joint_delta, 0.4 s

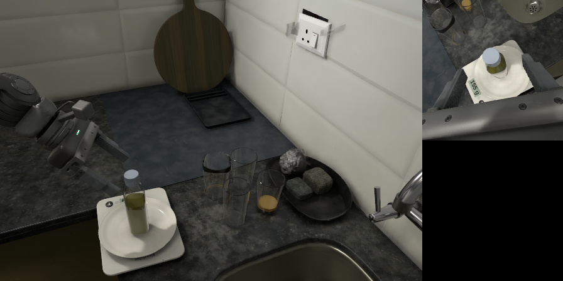R joints 104 -12 46 137 -52 34 -86, 184 -400 1040, -25 -65 -72, -93 36 0, 91. Camera -364 -365 1488, 75 -32 -58, -38 -92 1

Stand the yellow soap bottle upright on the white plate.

R466452459476606526388503
